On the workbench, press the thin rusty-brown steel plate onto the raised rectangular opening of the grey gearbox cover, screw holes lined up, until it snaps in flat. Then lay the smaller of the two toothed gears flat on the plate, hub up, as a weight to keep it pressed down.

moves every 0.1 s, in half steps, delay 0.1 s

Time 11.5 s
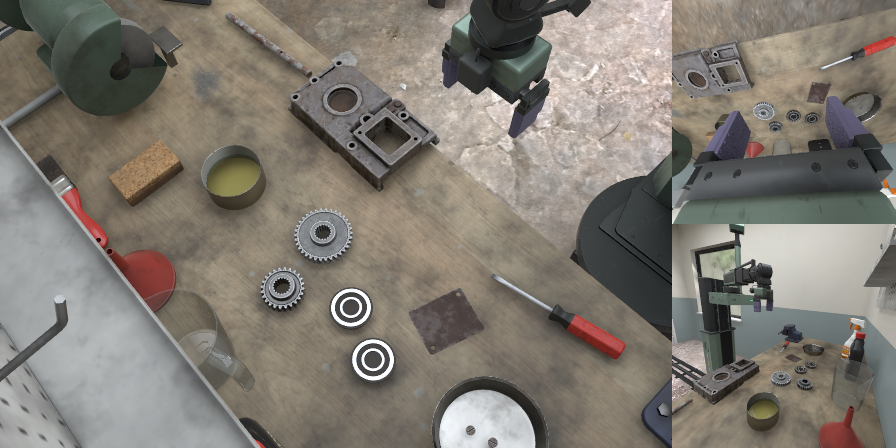C562 R530658371500600500566500425094e554609379

hold
R500500498500498500500
R498500498500494502500
R494500494500486506500
R490500488500474512500
R486498480502460518500
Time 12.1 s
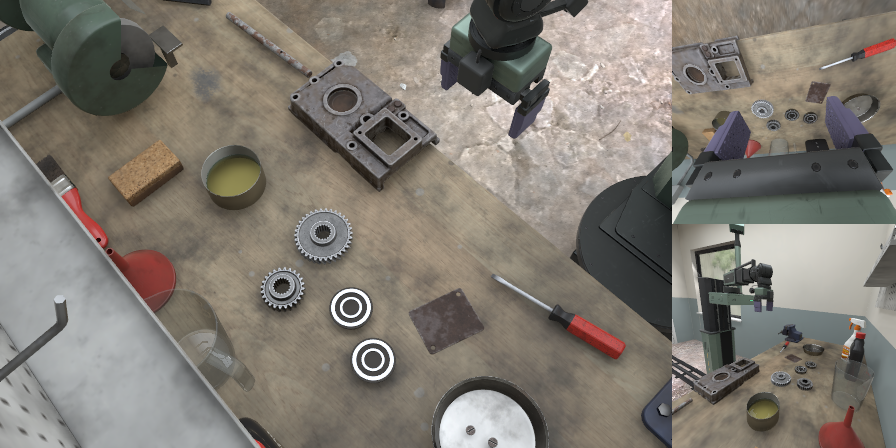C562 R529658370497600500572502431094e555609378

R483496474502446522500
R479494470505438526500
R477490466509432530500
R479488464513430530500
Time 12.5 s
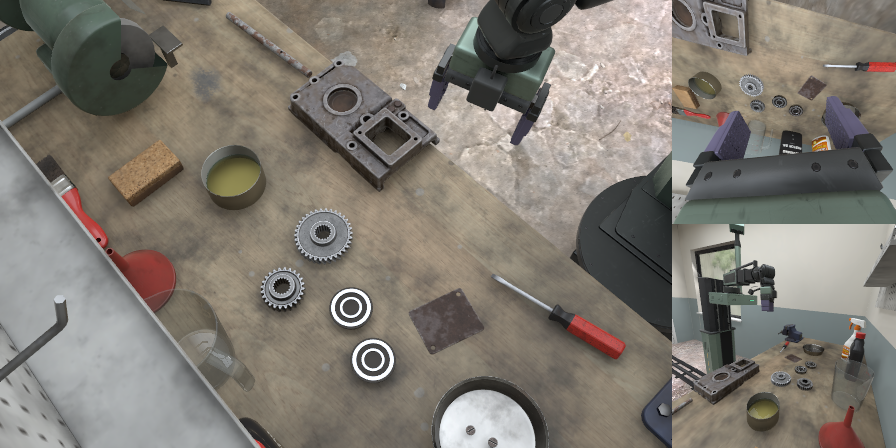C562 R525657364480598498593518467094e559609373

R479486464515432532500
R481482462517432532500
R483480460521434534500
R485478460523434534500
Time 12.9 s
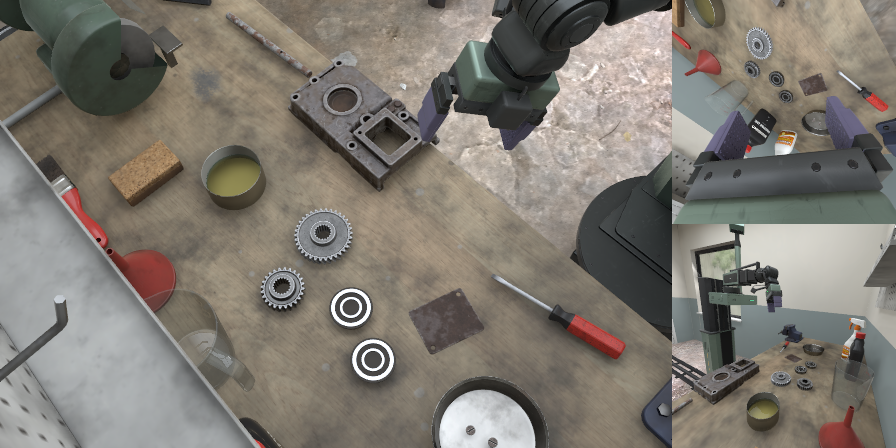C562 R520654356460591493589541520094e564609369

R487476460525434533500
R487472460527436535500
R491470458529438537500
R493468456533440539500
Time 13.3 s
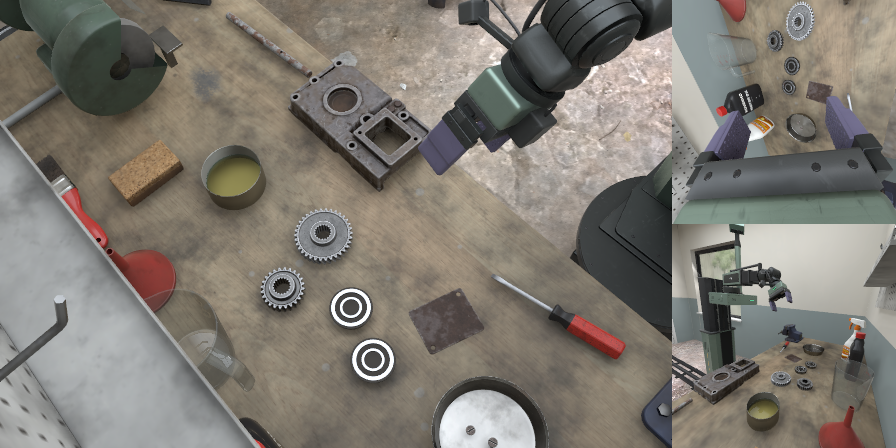C562 R518648347442580486554551567094e569609365

R495466456535442539500
R499464456535444541500
R501462456537446543500
R505462456537450541500
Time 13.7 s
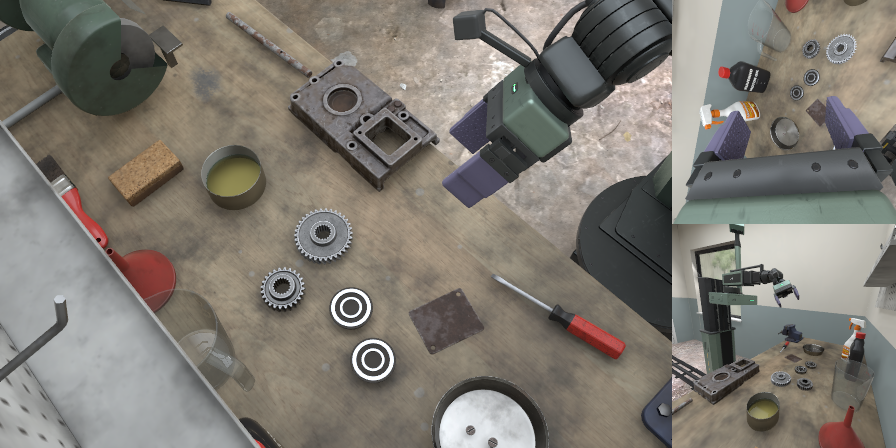C562 R517641337428565476504538592094e575609361

R507464458537454541500
R507466464531460537500
R507472472525470529500
R506480482516480522500
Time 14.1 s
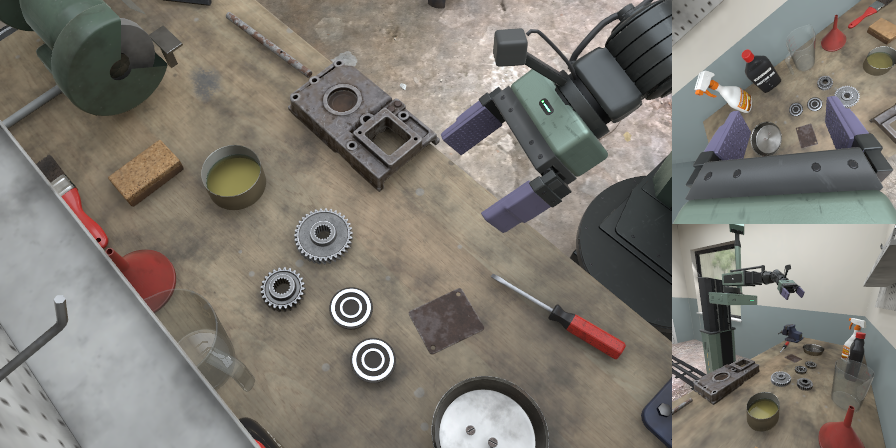C562 R519634329421551466466509594094e579609358

R504488490508488512500
R502494496504496506500
R500498498
hold
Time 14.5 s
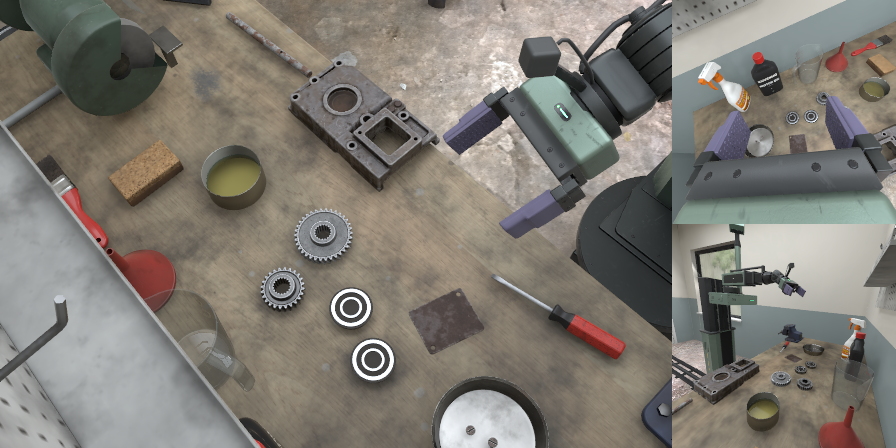C562 R519632327419546464459499591094e580609358

hold
hold
hold
R500504500
R500512500e500512502
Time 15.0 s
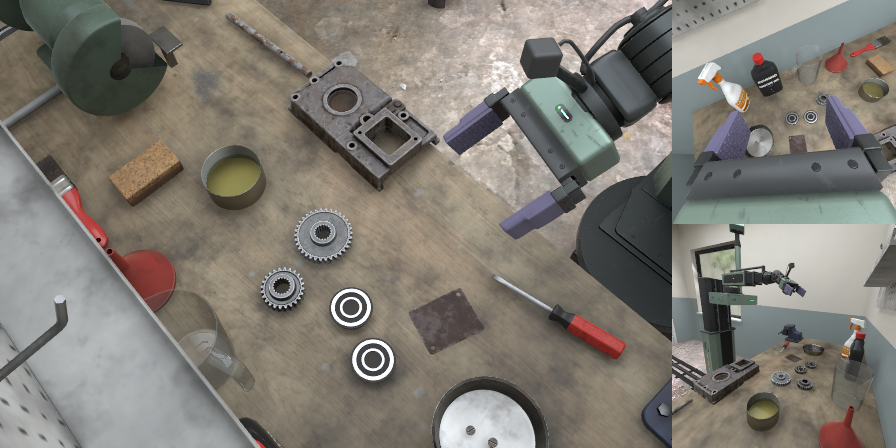C562 R519632327419546464459500591094e580610358

R500520500e500520502
R500526500e500526502
R500532500e500532500
R500540500e498538500
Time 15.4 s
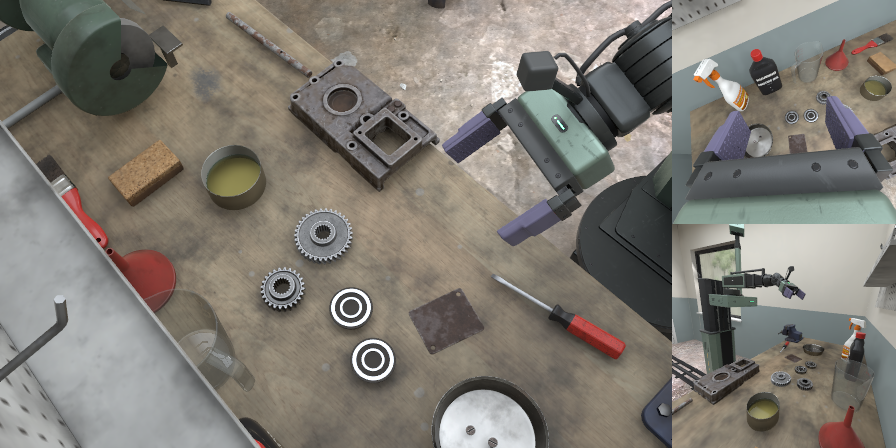C562 R519638327419546464459500591094e580615358

R500548500e498542500
R500552500e496544500
R500556500e496544500
R500554500e498544500
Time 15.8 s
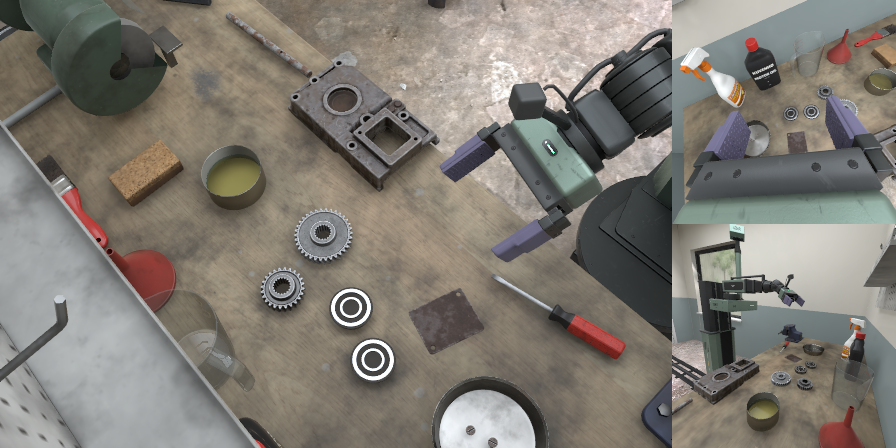C562 R519648327420548464459500591094e580625358

R500552500e498544500
R500552500e498544500
R500550500e498542500
R500550500e500542500
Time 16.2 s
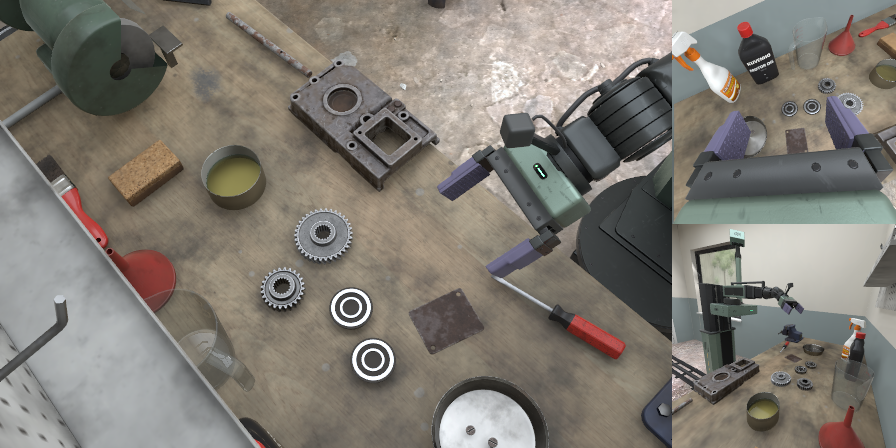C562 R519658327420548464459500591094e579635358

R500550500e500544500
R500550500e500544500
R500550500e500544500
R500550500e498544500
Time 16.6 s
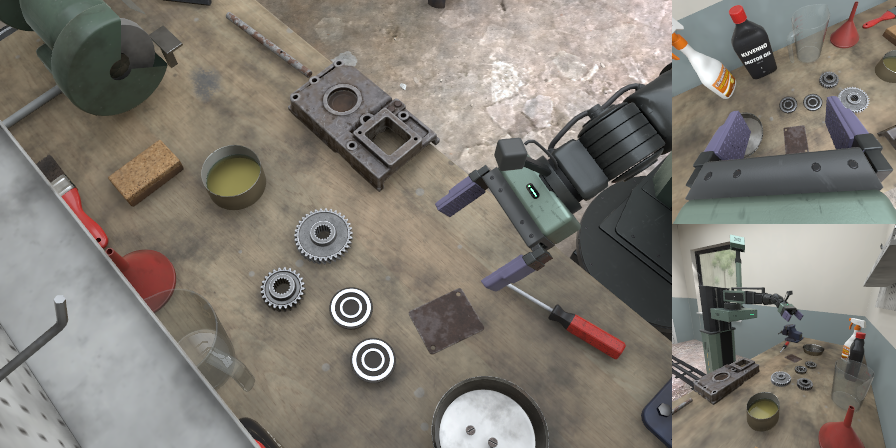C562 R519668327420548464459500591094e580645358

R500550500e498542500
R500552500e498544500
R500552500e498544500
R500552500e498544500
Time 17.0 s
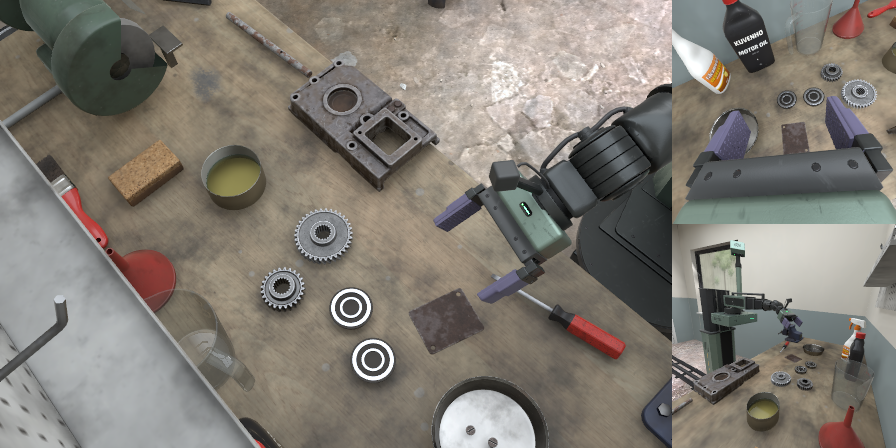C562 R519679327420548464459500591094e579655358

R500552500e498544500
R500550500e500544500
R500550500e500544500
R500550500e500544500
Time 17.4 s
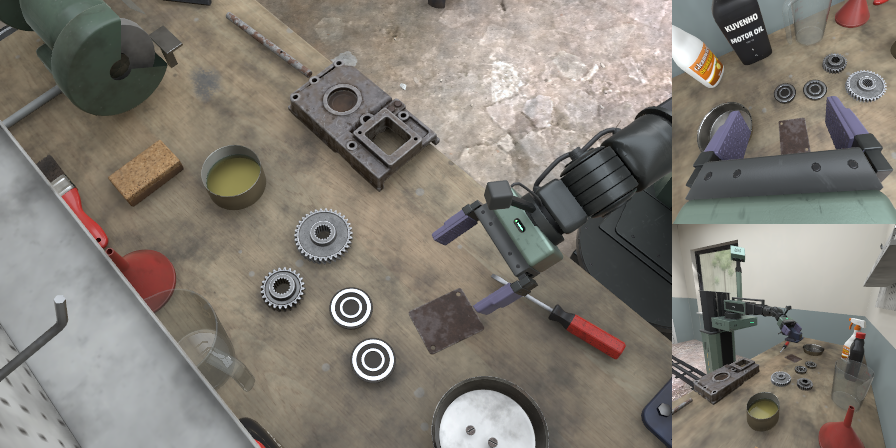C562 R519688327420548464459500591094e579665358

R500552500e500544500
R500550500e500544500
R500548500e500544500
R500550500e500544500
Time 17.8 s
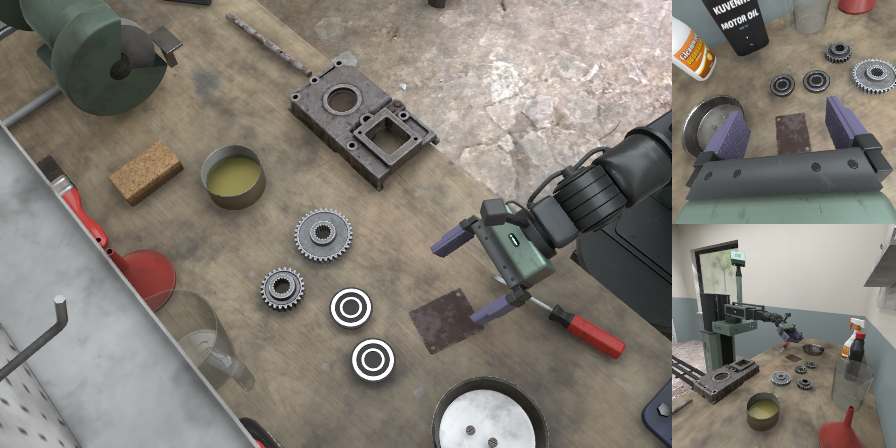C562 R519698327420548464459500591094e580675358

R500550500e500544500
R500550500e500542500
R500550500e500544500
R500550500e500544500
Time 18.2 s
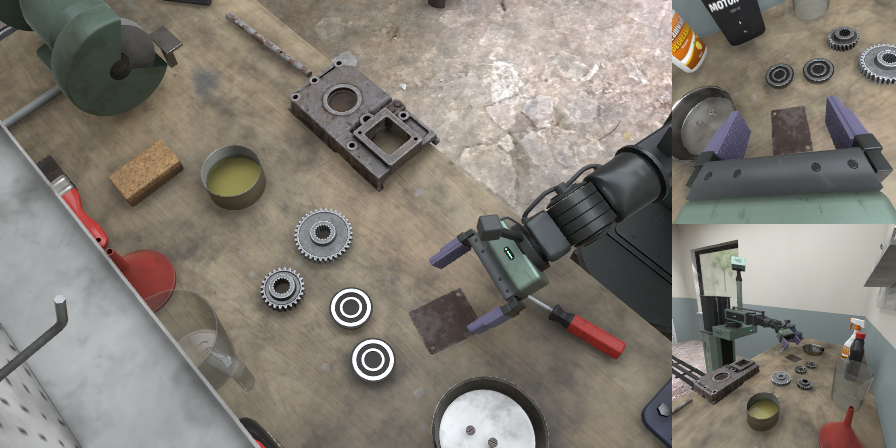C562 R519708327420548464459500591094e579685358

R500546500e500544502
R500538500e502544502
R500530500e502534502
R500520500e500520500
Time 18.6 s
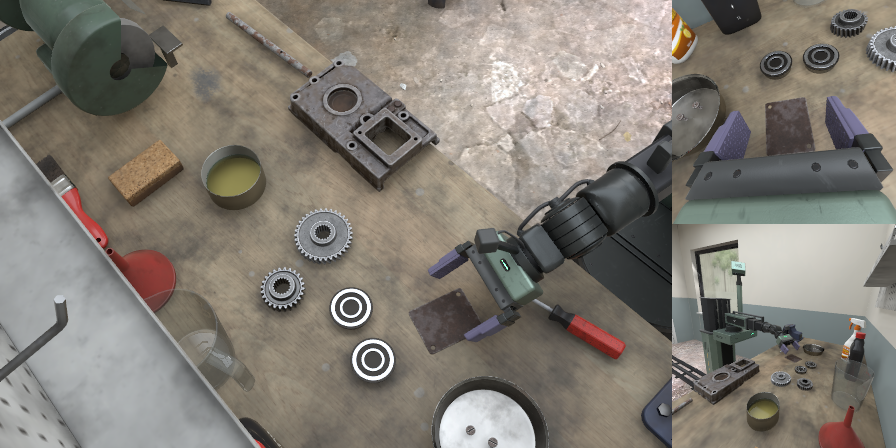C562 R519717327419546464459500591094e580694358

R500510500e500510500
hold
hold
R500500500500500500496
R500502498500500498500
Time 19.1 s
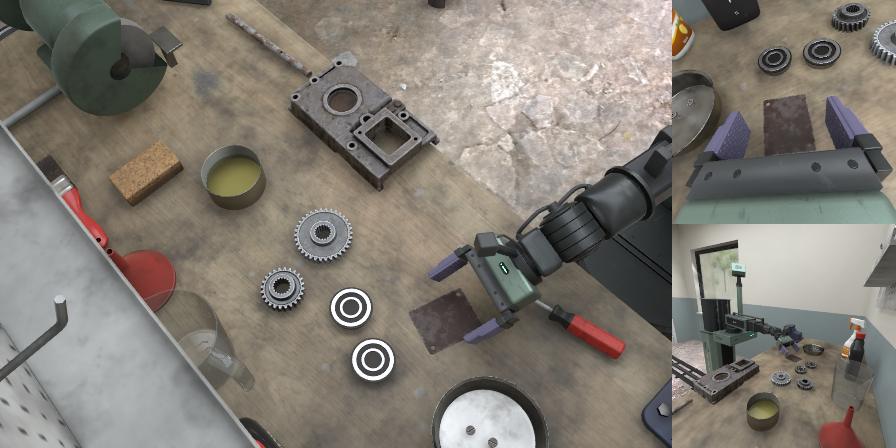C562 R519718327419546464459500591094e580695358

R498506498502500496500
R492512496504500492500
R488518494504500488500
R486522492506500486500
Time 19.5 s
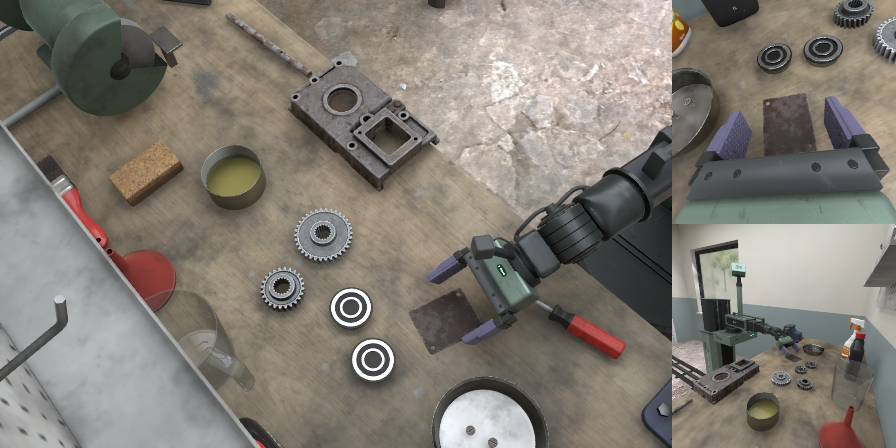C562 R518720326421550465459500591090e577696357

R488522492506500486500
R490518494506500488500
R494514498506500490500
R498512500504500492500
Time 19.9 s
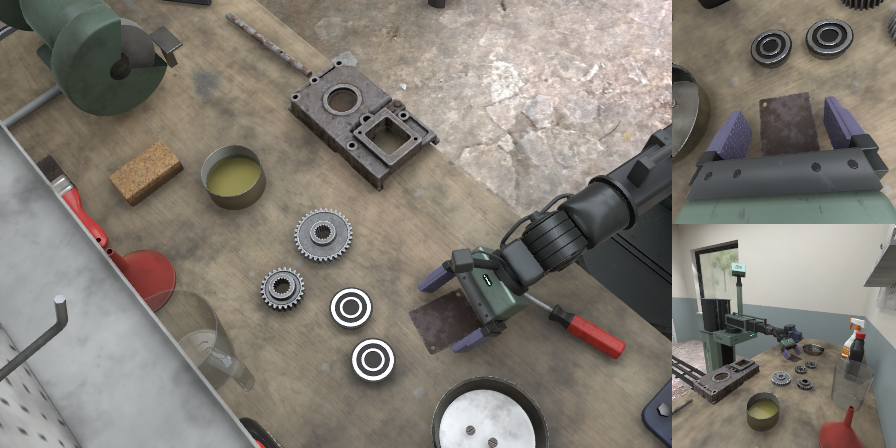C562 R516724325426559467459500591090e573696354

R500510500502500494500
R500508500502500496500
R500508500502500496500
hold
hold
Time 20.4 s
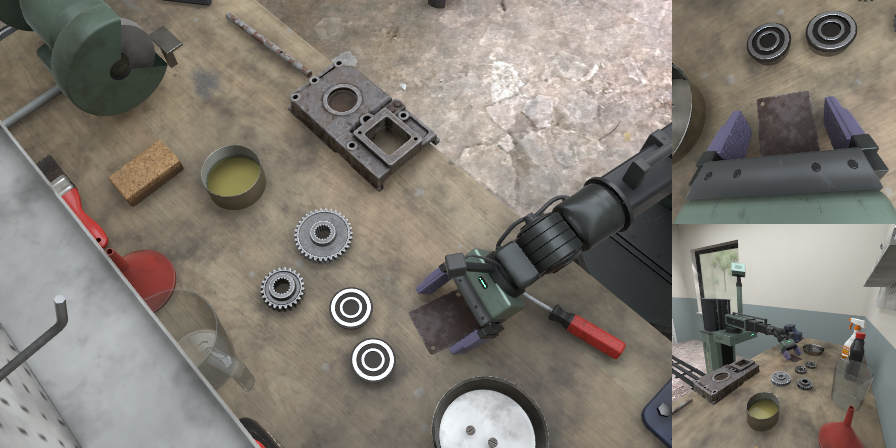C562 R516725325428561468459500591090e572695354

R500504500500500498500
R500502500500500500460
R500500500500500500460
R500500500500500500460
hold
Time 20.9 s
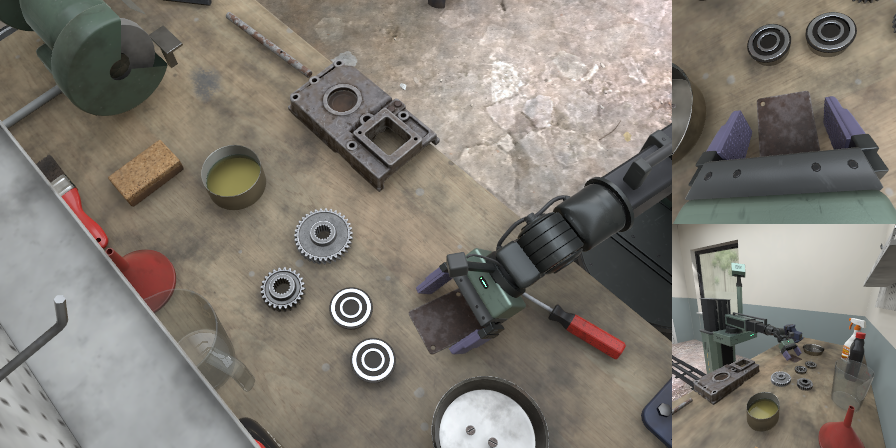C562 R516725325427560467459500591090e572696354

R500502498502500500460
R500502496502500500460
R500500498500500500490
R500500498500500500490
